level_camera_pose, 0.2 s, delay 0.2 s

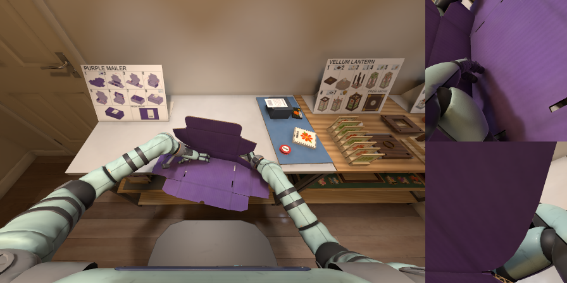R 91 564 373, -91 34 23, 24 0 97, 15, tips 13 24 105, 18 52 105, 3 52 105. L -90 614 334, 2 100 9, -100 2 -6, 81, tips 14 32 88, 18 -110 89, 0 -110 91. Base. Head 0 49. Camera 1411, 0 80 60, 100 0 0
R523641343409534523524500597015t500500500i500500500m500500500 L478654333502600509400502494081t500500500i500500500m500500500 B500500500 E500500

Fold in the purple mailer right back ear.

R522641342409535521523500597046t500479498i500517500m500514500 L478656333501600508400502495081t502496504i499500500m509505503
